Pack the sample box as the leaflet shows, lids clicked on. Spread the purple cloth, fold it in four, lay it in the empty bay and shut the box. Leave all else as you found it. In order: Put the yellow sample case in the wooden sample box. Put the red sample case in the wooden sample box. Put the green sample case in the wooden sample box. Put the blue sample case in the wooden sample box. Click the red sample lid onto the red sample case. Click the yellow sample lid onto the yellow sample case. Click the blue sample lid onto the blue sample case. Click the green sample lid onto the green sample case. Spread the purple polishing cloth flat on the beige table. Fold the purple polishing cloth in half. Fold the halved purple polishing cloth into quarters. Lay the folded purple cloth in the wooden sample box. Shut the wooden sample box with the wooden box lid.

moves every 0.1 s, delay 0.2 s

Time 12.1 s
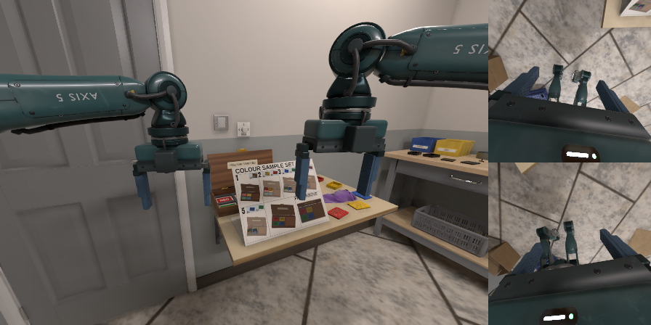C515 R541533315501600500599499513110e600494273 L466545326500600499599500513110e411502277 E493516

hold
R500498500 L500498500
R500492500e500492500 L500492500e500492500
R500484500e500484500 L500484500e500483500
R500478500e500478500 L500477500e500478500
R500474500e499477500 L500474500e501477500
R500474500e499477500 L500474500e501477500
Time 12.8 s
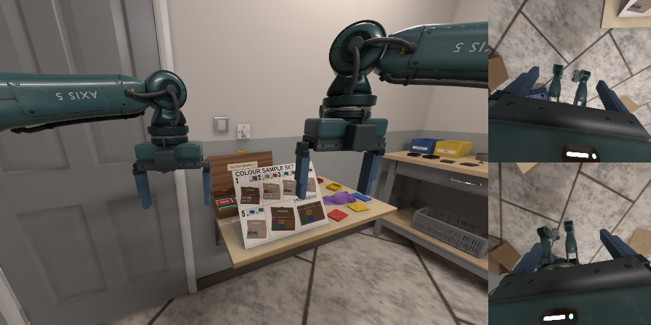C515 R541532315501600501599499513110e600494273 L466544326500600499599500513110e411502277 E493516

R500476500e499478500 L500476500e501478500
R500479500e500479500 L500479500e500479500
R500479500e500479500 L500480500e500479500
R500480500e500479500 L500480500e500479500
R500480500e500479500 L500480500e500479500
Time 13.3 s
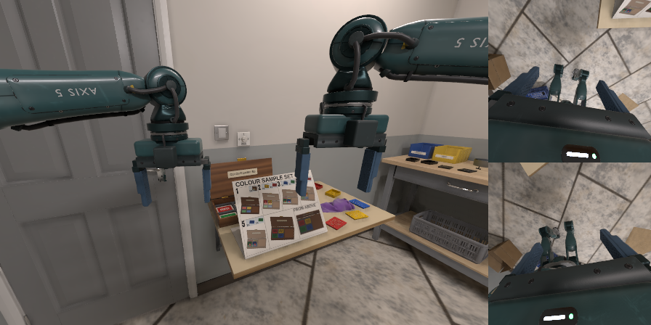C515 R541531315501600500599499513110e600494272 L466543326500600499599500513110e411502276 E493516

R500481500e501480500 L500481500e499480500
R500485500e502481500 L500484500e498481501
R500491500e502487500 L500491500e498487501
hold
hold
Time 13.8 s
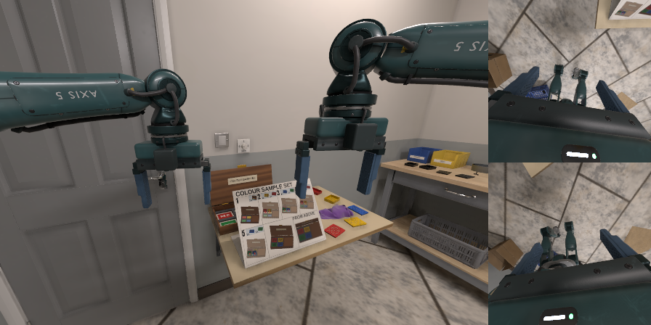C515 R541533315501600501599499513110e600494273 L466545326500600500599500513110e411502277 E493516

hold
hold
hold
R500500500 E510503
E534512
E567525
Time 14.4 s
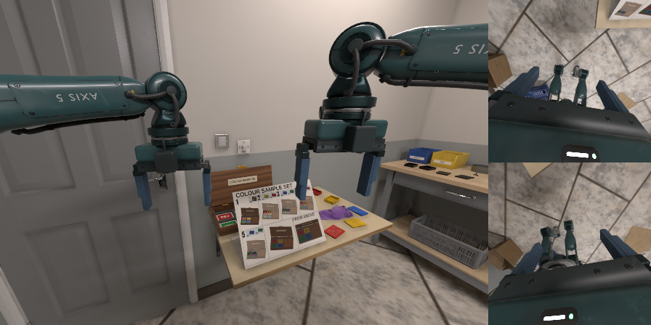C516 R541533315501600500599499512110e600494272 L467545326500600499599500512110e411502277 E493516

E599537
E621545
E628547
E618542
E591533
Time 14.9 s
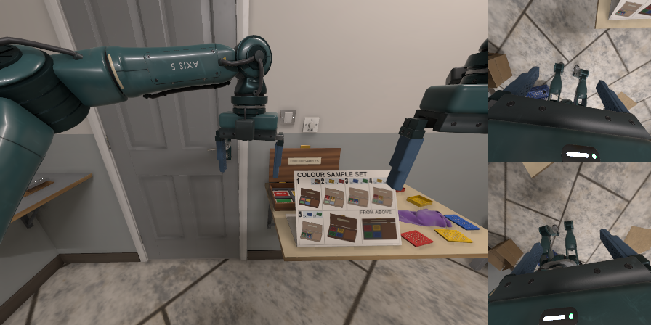C526 R579528286501600500593499464110e610490220 L518541331499600500593500464110e446498314 E522526

E555520
hold
hold
hold
hold
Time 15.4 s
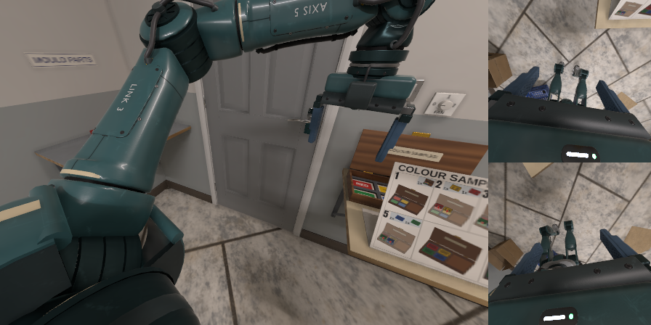C533 R593526259501600500577499436110e603487187 L550538321499600500577500436110e477495328 E540533

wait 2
L501507504500491500468
L503515508500482500500
L504523512500474500500
L505528513500469499500
L505530514500466499500e502504502
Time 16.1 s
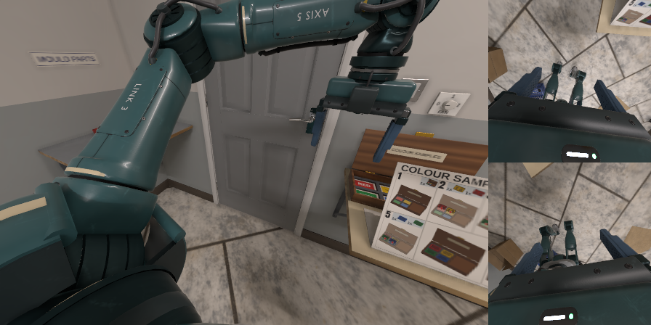C533 R593526259501600500577499436110e603487186 L551542323499600500587501450092e477496329 E540533

L505529515500466500500e503503501
L505524512500471500500e504503501
L504519509500478500500
L502510505500488500500
L500503502
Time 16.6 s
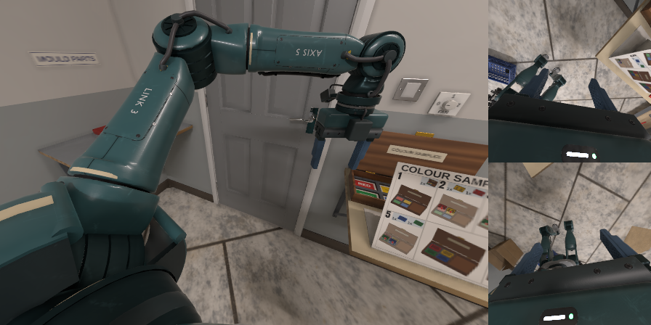C533 R593526259501600500577499436110e603487186 L554557330500600500600500505078e479499330 E540533

hold
L500500500500500499500
hold
hold
hold
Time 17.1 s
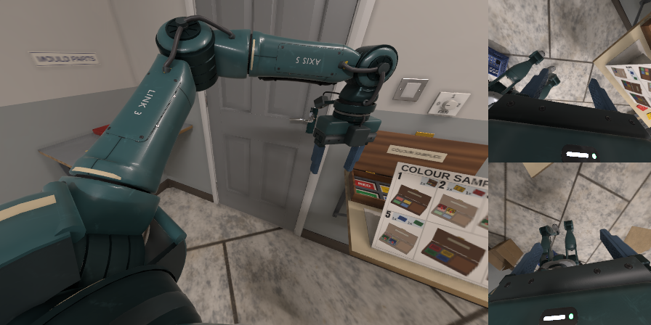C533 R593526259501600500577499436110e603487186 L554558331500600500599500513078e479499330 E540533

B502498499
B506496497
B510493495
B514490493
B518486491
B523483490
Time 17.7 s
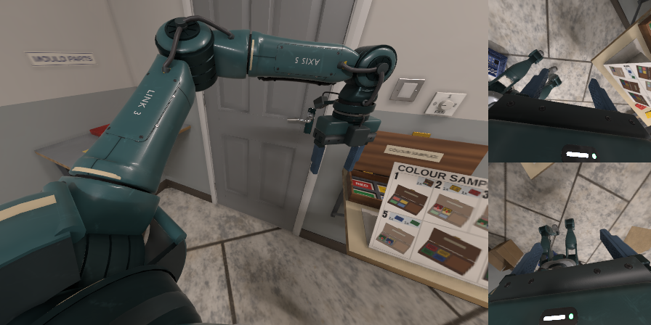C533 R593526259501600500577499436110e604487186 L554558331500600500599500512078e480499330 E540533

B526480488
B530478486
B533475484
B536473482
B539471481
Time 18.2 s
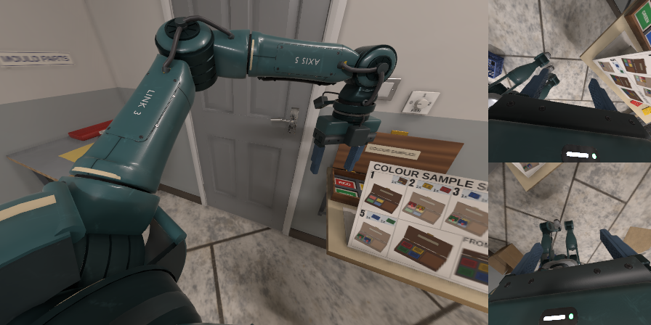C533 R593526259501600500577499436110e605487186 L554558331500600500599500512078e482499331 E540533

B542468479
B544466478
B546464477
B549463477
B551462476
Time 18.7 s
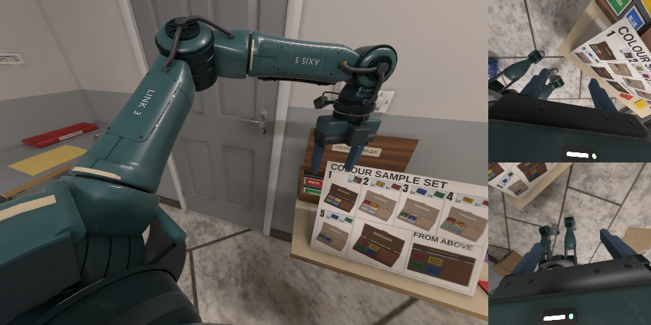C533 R593526259501600500577499436110e605487186 L554558331500600500599500512078e483499331 E540533

B552461475
B553459474
B554458473
B554458473
B554458473
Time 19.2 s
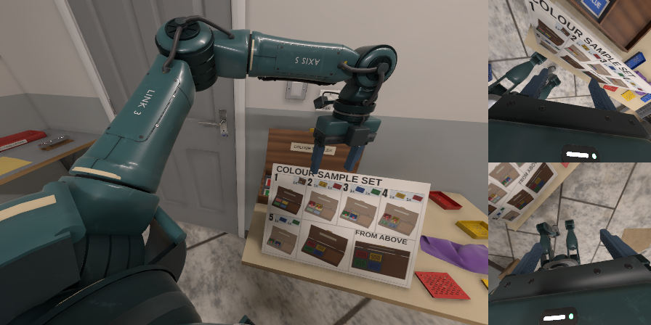C533 R593526259501600500577499436110e606487186 L554558331500600500599500512078e484499331 E540533

B554459474
B554459474
B553459474
B552460474
B551461475
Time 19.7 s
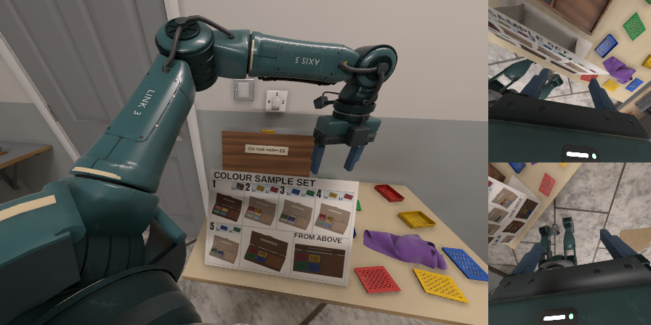C533 R593526259501600500577499436110e606487186 L554558331500600500599500512078e483499331 E540533

B549463476
B547464477
B545466478
B542468480
B539470481
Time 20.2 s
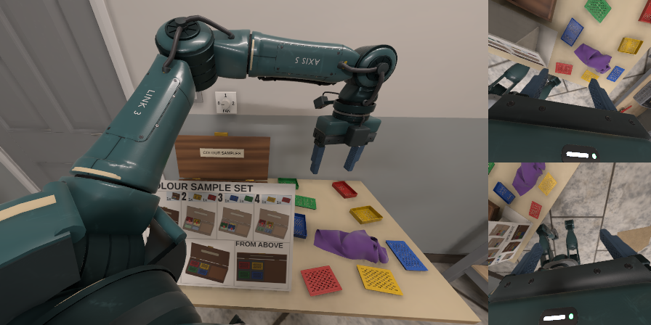C533 R593526259501600500577499436110e605487186 L554558331500600500599500512078e482499331 E540533

B536473482
B534475484
B530478486
B527480487
L499499500 B523483489
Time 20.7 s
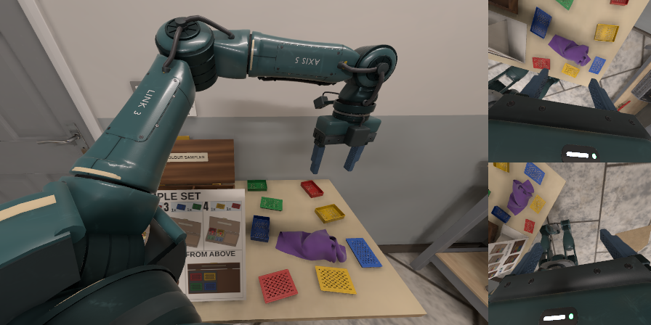C533 R593526259501600500577499436110e604487186 L554558331500600500599500512078e481499331 E540533

B519486491
B514489493
B510492495
B506495497
hold
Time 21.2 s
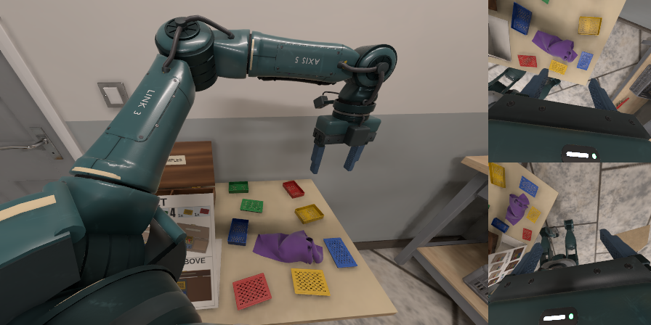C533 R593526259501600500577499436110e603487186 L554558331500600500599500512078e479499330 E540533

hold
L500501501500499500500
L502510505500492500500
L505521511500483500500
L507531516500474500500
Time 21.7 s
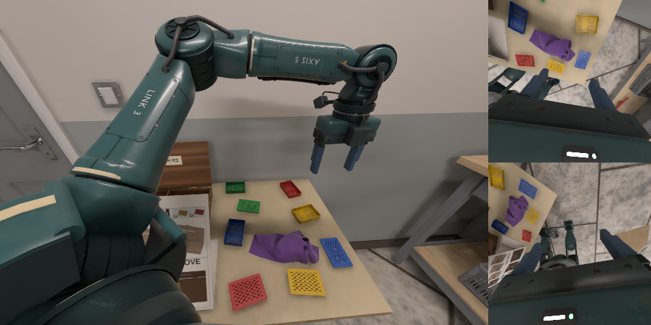C533 R593526259501600500577499436110e603487186 L554559331500600500599500514078e479500331 E540533

L508538520500469500500
L509541521500467500500
L509541522500467500500e516515503
L509541522500467500500e515521505
L509541521500466499500e514526507
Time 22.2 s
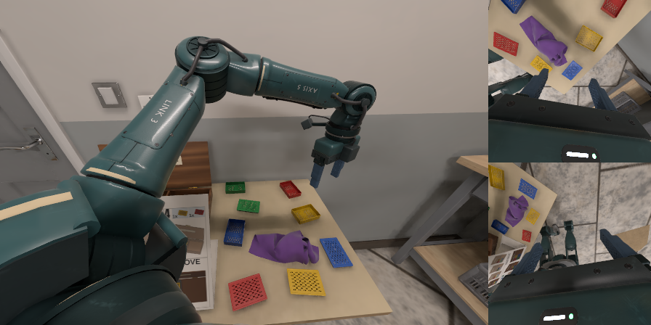C533 R593526259501600500577499436110e603487186 L558577341500600500579500561078e486507333 E540533

L509541521500466499500e514528506
L509540522500467500500e514531505
L509540522500467500500e516533504
L509541521500466500500e516533501
L510541521501466500500e517535498
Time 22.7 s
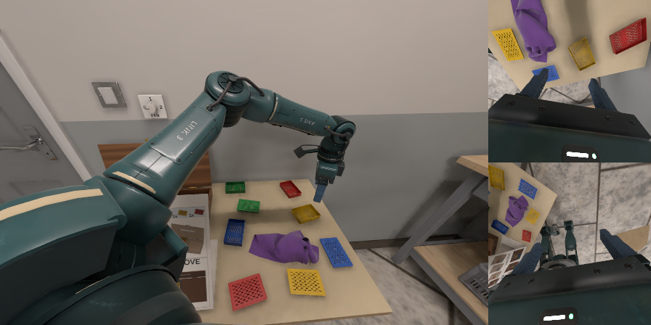C533 R593526259501600500577499436110e603487186 L563599352500600499529501596078e494523336 E540533

L509540521501467500500e518537496
L508534518500472499500
L506526514500479499500
L503514508501488500500
L501506503501496500500
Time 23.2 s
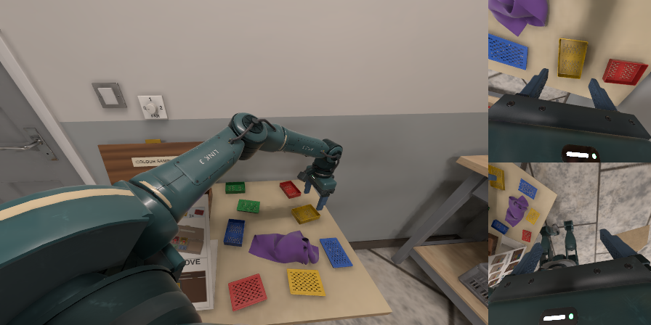C533 R593526259501600500577499436110e603487186 L567619363500600499472501596078e503541333 E540533

hold
L500501500
hold
hold
L496506496500501500500
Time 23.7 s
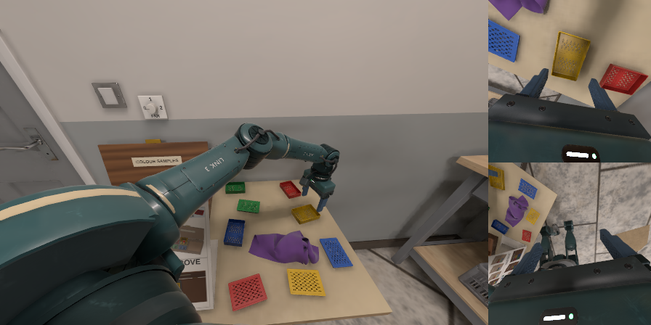C533 R593526259501600500577499436110e603487186 L568622364500600500466500594078e504542333 E540533

L491512493500502500500
L489517492500502500500
L491519494500502500500
L495521496e496514502
L498519499500501500500e499516500
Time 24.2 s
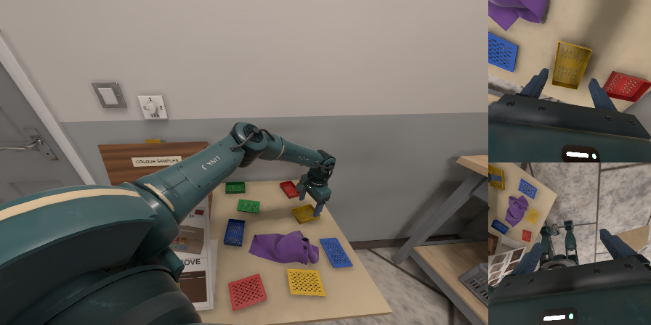C533 R593526259501600500577499436110e603487186 L564628361500600500468500595078e500543335 E540533

L500514500e501513499
L501508500
hold
hold
hold
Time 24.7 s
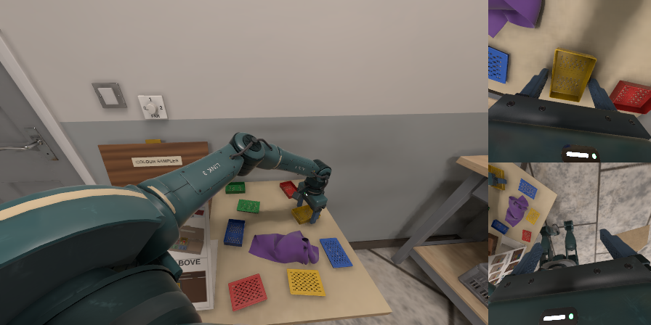C533 R593526259501600500577499436110e603487186 L563635361500600500469500595078e500548335 E540533

L500500500500500500478
hold
hold
hold
hold
hold
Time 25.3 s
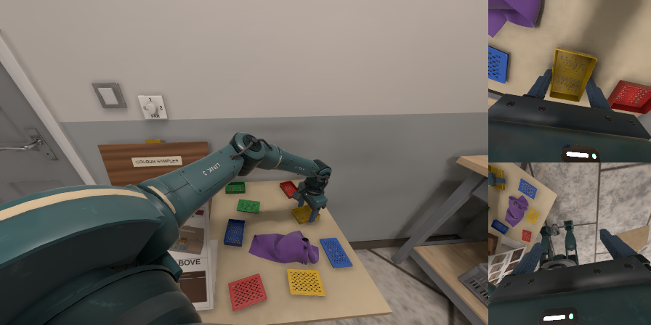C533 R593526259501600500577499436110e603487186 L564635361500600500469500595064e500548335 E540533

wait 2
L500489500
L498478500
L490468501500502500500
L478467501500505500500
L460473502500508500500
L444483502499511501500
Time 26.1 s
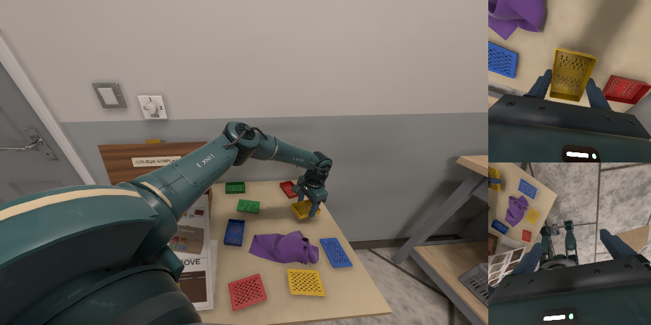C533 R593526259501600500577499436110e603487186 L559623361500600501472499596064e493539339 E540533

L437489502499512501500
L436490502499513500500e435492510
L436489502500513500500
L438489502500513501500
L447491502500511501500e445502495
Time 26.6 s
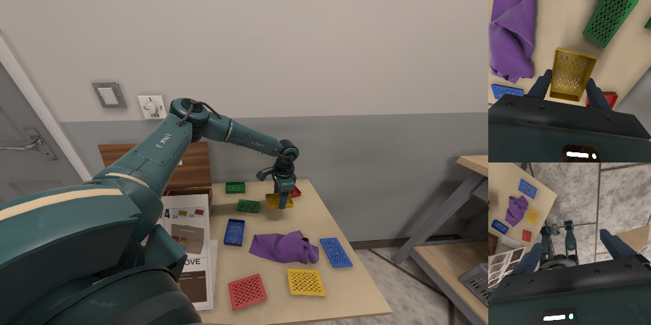C533 R593526259501600500577499436110e603487186 L528615362501600501494499600064e460530345 E540533

L459494502499508501500e456507494
L476497501499505501500e476506496
hold
hold
L500500501
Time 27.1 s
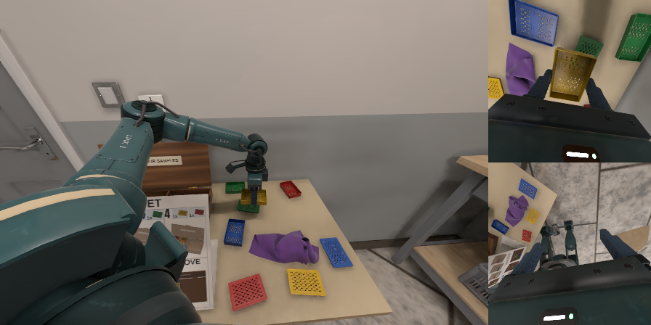C533 R593526259501600500577499436110e603487186 L510612362500600500507500600064e442532343 E540533

B500500501
B501502508
B501505523
B501510539
B501514553
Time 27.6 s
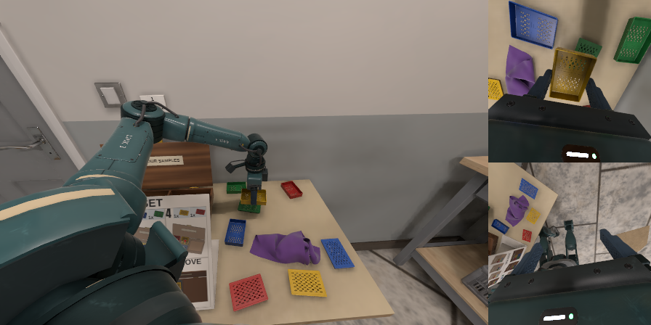C533 R593526259501600500577500436110e602487187 L510612363500600500507500600064e442532343 E540533

B501516563
B501517569
B501517570
B501517567
B501515560
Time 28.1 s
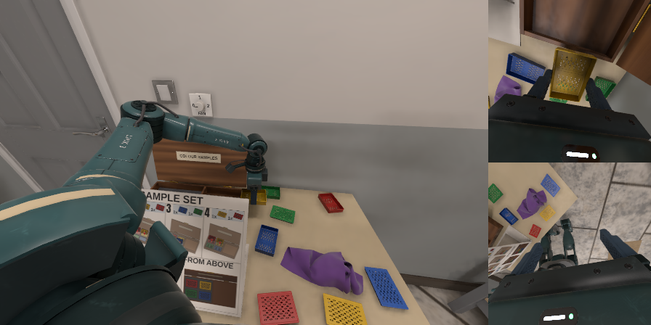C533 R593526259501600500577499436110e603487186 L510612363500600500507500600064e442532343 E540533

B501512548
B501508534
B500504518
hold
hold
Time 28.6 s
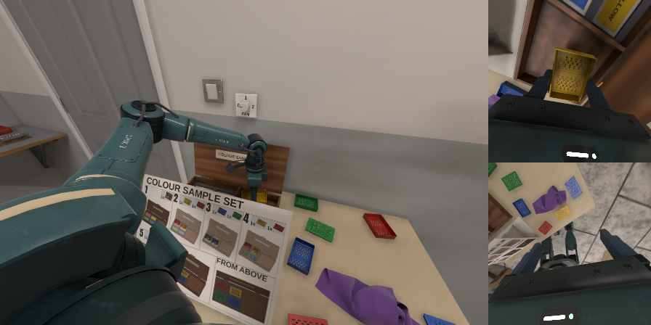C533 R593525259501600500577499436110e603487186 L510613363500600500507500600064e442532343 E540533

hold
hold
hold
hold
L498500501
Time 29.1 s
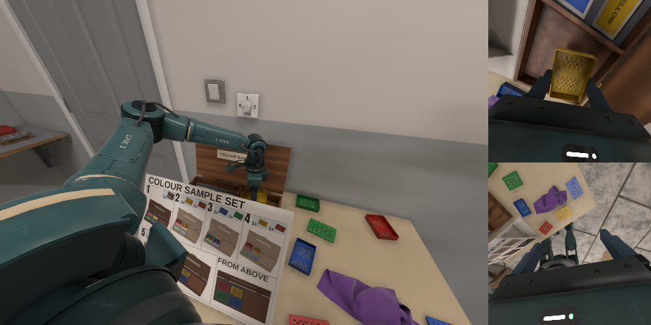C533 R593525259501600500577499436110e603487186 L510612363500600500507500600064e442532343 E540533

L486502507500503500500
L474504512500505500500
L479504509500504500500
hold
L500500500
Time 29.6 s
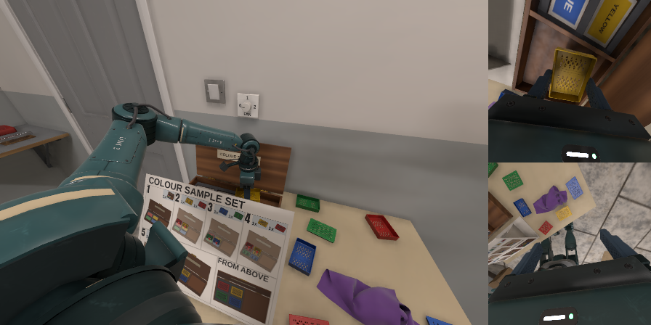C533 R593525259501600500577499436110e603487186 L503614366500600500511500599064e436533341 E540533

hold
hold
Le503493500
Le505489500
Le505489500
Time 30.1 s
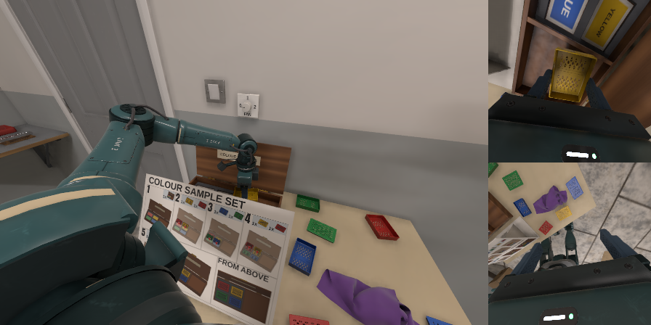C533 R593525259501600500577499436110e603487186 L502614366500600500512500599064e437532341 E540533

hold
hold
hold
L477503512500505500500e480514495
L452507523500510500500e461523488
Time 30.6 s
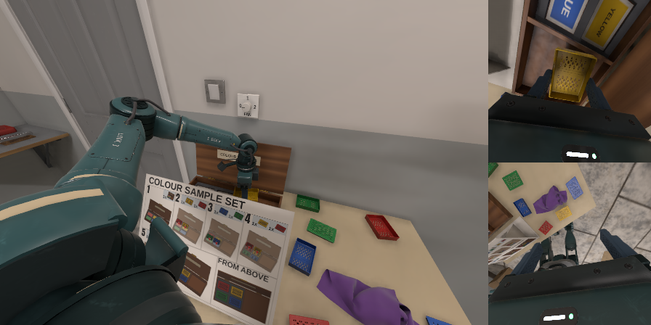C533 R593526259501600500577499436110e603487186 L502614366500600500512500599064e438529341 E540533

L439510528500511500500e458521484
L442509528501511500500e465518484
L452508523501510500500e477512488
L462506518500508500500e484507491
L479504510e493504496
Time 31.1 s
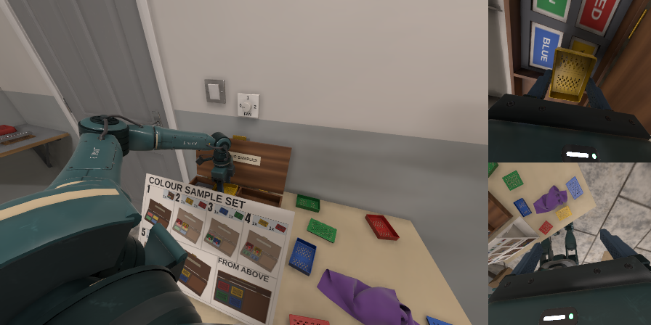C533 R593525259501600500577499436110e603487186 L476618379501600500530500595064e420539334 E540533

L493503503e499501499
hold
L501500500
hold
L500501500
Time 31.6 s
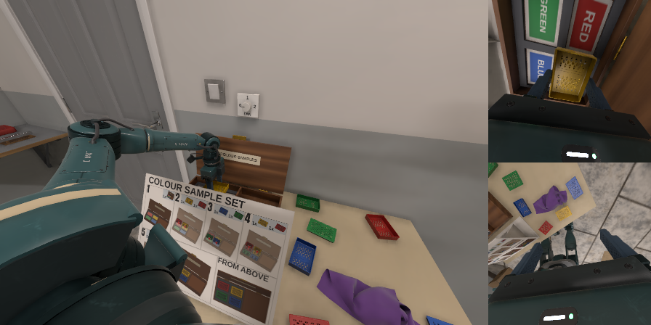C533 R593525259501600500577499436110e603487186 L470619382500600500534500594064e418539333 E540533

hold
hold
L508502501
L515504502
L518509502500499501500
L516514502
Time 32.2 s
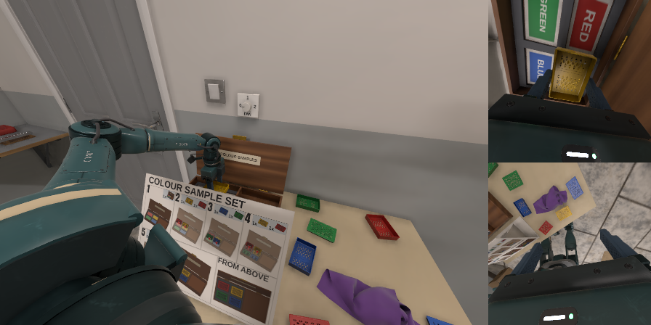C533 R593525259501600500577499436110e603487187 L472620382501600500534500594064e421539335 E540533

L510518501
L503519501
L500517500
L500513500
L500509500
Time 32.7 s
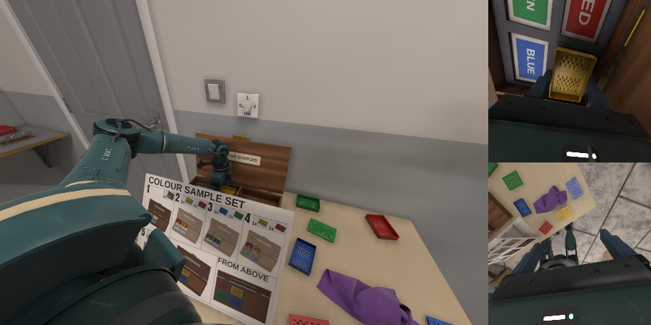C533 R593525259501600500577499436110e603487186 L478628382500600500533500594064e427541338 E540533

L500507500
L499507500
L499504500500499500500
hold
hold
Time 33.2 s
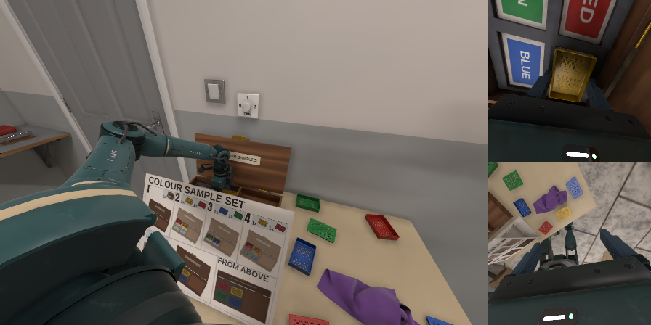C533 R593525259501600500577499436110e603487187 L478632382500600500533500594064e428542339 E540533

L500500500500500500500
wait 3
L500500500500500500510
L500500500500500500507
hold
hold
